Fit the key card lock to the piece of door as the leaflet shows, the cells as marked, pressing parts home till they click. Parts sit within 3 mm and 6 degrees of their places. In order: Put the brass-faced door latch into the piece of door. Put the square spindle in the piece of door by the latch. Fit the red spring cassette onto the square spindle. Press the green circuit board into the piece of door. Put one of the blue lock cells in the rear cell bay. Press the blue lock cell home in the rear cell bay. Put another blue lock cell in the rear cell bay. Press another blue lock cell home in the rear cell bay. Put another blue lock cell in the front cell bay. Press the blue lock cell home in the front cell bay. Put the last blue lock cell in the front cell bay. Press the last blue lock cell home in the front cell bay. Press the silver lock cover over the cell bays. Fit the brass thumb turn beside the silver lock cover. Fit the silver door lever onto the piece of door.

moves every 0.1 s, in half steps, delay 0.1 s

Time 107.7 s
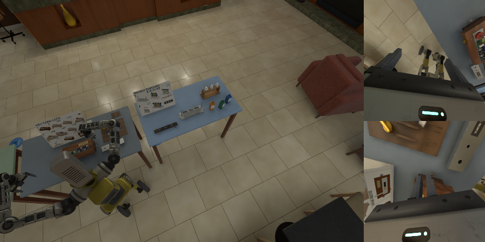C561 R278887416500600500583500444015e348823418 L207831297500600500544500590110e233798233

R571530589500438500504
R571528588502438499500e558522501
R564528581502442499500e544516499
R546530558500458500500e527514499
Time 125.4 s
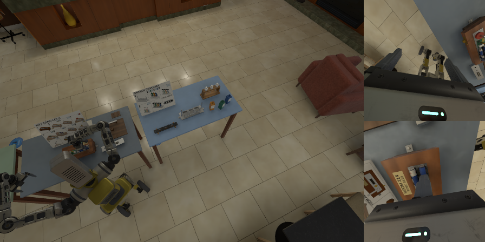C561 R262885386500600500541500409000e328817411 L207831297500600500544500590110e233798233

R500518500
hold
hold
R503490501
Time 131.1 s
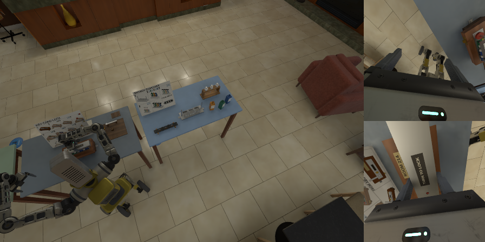C561 R245875381501600499539499408058e313816401 L207832297500600500544500590110e233798233

R481514500
R494506502
hold
hold
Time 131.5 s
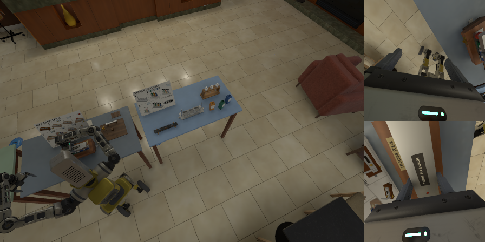C561 R241877381500600500538500408058e311817400 L207831297500600500544500590110e233798233

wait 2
R502506499
R502512499501500502500
R501518502
R501520502
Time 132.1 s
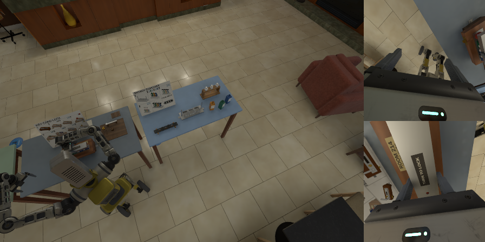C561 R242879381500600500539500408058e311818401 L207832297500600500544500590110e233798233

R500524500
R500526500
R500524500
R499520498
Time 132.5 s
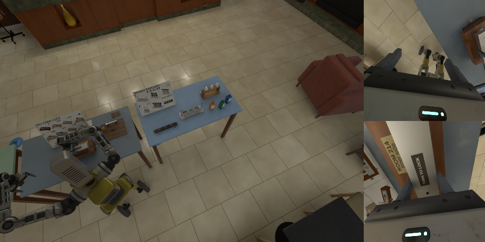C561 R242884381500600500538500408058e311820401 L207831297500600500544500590110e233798233

R499512498
hold
hold
hold
R500506500
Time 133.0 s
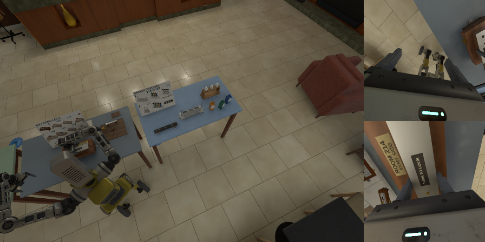C561 R241887381499600500538500408058e310822401 L207831297500600500544500590110e233798233

R500514500
R502518499
R500516500
R500524500
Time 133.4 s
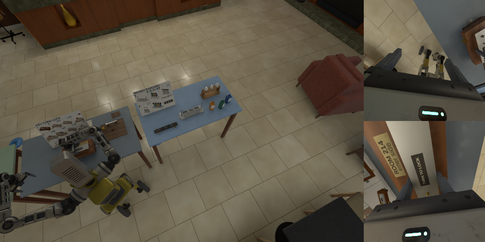C561 R241889381499600500538500408058e310823402 L208831297500600500544500590110e233798233

R500528500
R501520502
R500510500
R500502500
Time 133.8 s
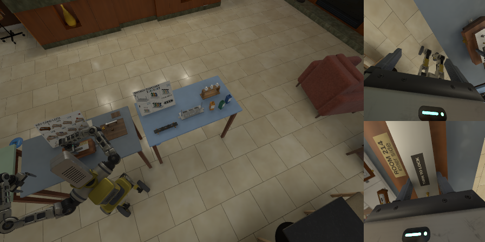C561 R241889381499600500538500408058e310823402 L208831297500600500544500590110e233798233

R500494500
R500492500
hold
hold
R500496500e499492496
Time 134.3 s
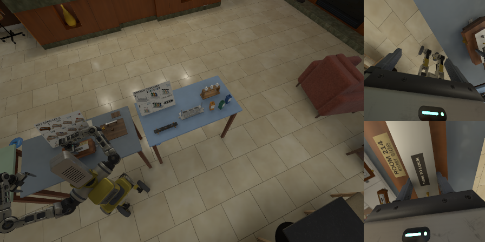C561 R241889381499600500538500408058e310823402 L207832297500600500544500590110e233798233

R500500500499500498511
hold
hold
hold
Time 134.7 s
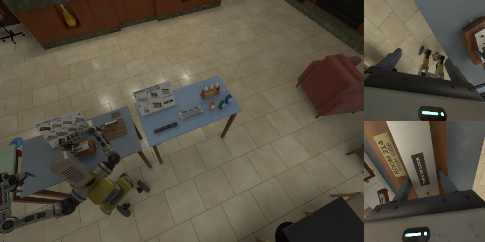C561 R241889381499600500538500408069e310822401 L207831297500600500544500590110e233798233

hold
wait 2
R500472500
R505446507500498500493
R525450540501486502500
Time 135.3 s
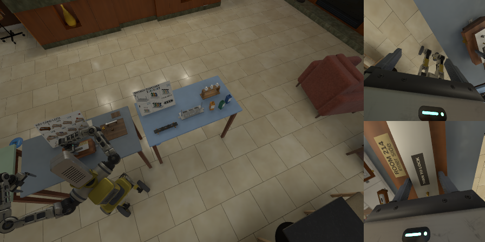C561 R241887381500600500539500408069e310821401 L207832297500600500544500590110e233798233

R547474579500474500490
R561490602499468498500
R564498605500466500493
R564506605500466500500e570508537
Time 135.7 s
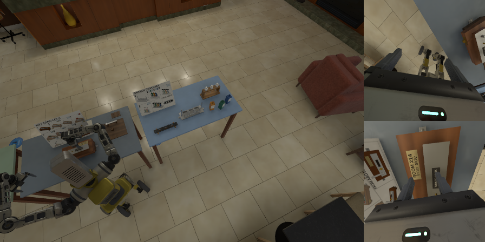C561 R252879398500600500556500417047e325820411 L207831297500600500544500590110e233798233

R562512605499466498493
R562516605502466499500
R561524604502466499492
R561530602500466500500
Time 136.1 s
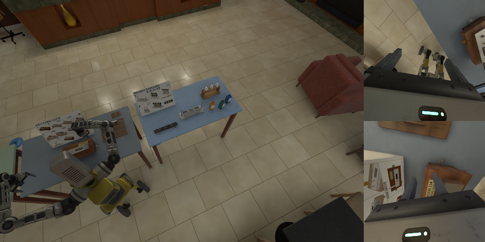C561 R264882418500600500573500431040e336822416 L207832297500600500544500590110e233798232

R561534602499466498494
R560538600502466499500
R556538593502470499500
R540536567500478500500
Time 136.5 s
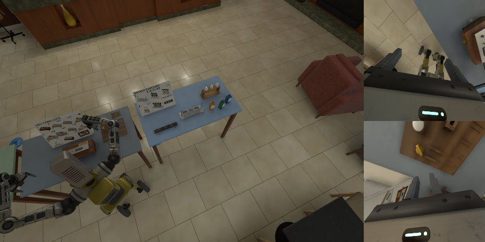C561 R278890443500600500589500454026e347830419 L207831297500600500544500590110e233798233

R521534537500486500500
R507522514
R501508504502500499497
hold
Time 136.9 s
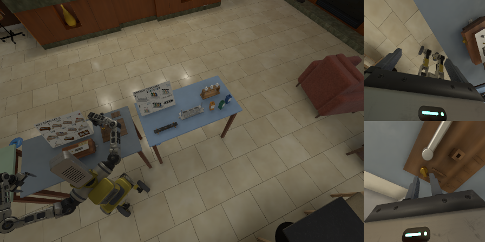C561 R283896451500600499593500462026e347833420 L207831297500600500544500590110e233798233

hold
hold
hold
R499524498500486500500
R497546499500476500500e492514501
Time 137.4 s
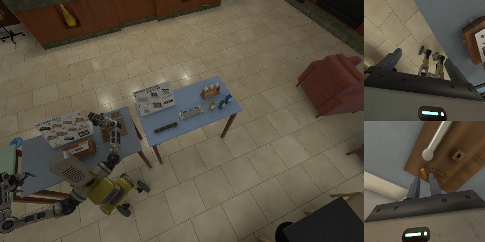C561 R283896451500600500592500462023e347833420 L207831297500600500544500590110e233798233

R498550501500482500500e496516499
R500538500e498514501
R502522499e498508501
R501508502
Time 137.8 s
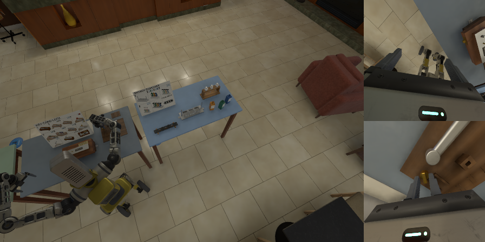C561 R282906450500600500596500473023e346836420 L207831297500600500544500590110e233798233

hold
hold
R499498498500500500477
hold
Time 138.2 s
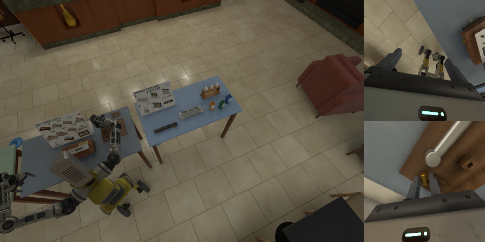C561 R282906451500600500596500473019e346836420 L207831297500600500544500590110e233798233

R500500500
hold
R500498500
R500482500
R500466500
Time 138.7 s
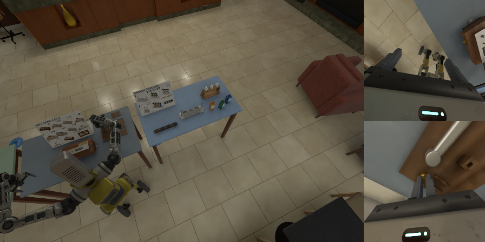C561 R282905451500600500596500473009e346836420 L207831297500600500544500590110e233798233

R500462500
R500468500
R500482500
hold
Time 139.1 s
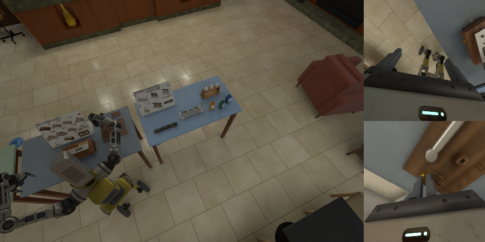C561 R282898450500600500596500473009e347833420 L207831297500600500544500590110e233798233

hold
hold
R488488483500496500500
R474476461500490500500
R457462439500484500500
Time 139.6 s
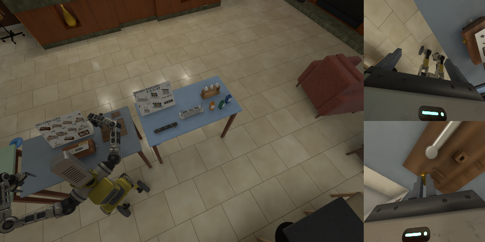C561 R281896448500600500597500475009e346833420 L207831297500600500544500590110e233798233

R448454425498480501500
R444450418498478501500
R444452418500478500500e461468486
R441454417500478500500
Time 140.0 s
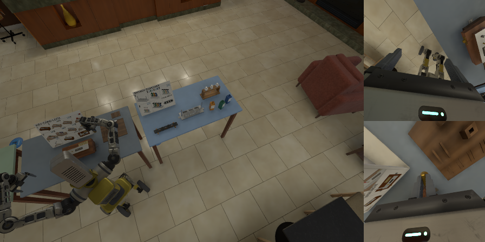C561 R270887432500600500599500490009e341828418 L207831297500600500544500590110e233798233

R441456415500478500500
R440462413500476500500
R439468411500476500500
R439474409500476500500
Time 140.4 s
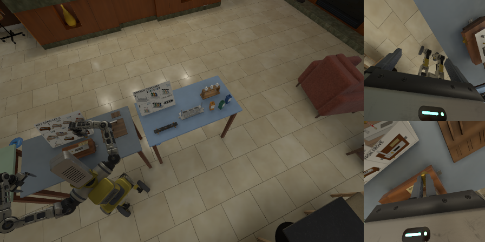C561 R255877410500600500600500510009e327822412 L207831297500600500544500590110e233798233

R439478409498476501500
R439484409498476501500
R437488410500476500500e434490451
R437490412501476502500e435490446
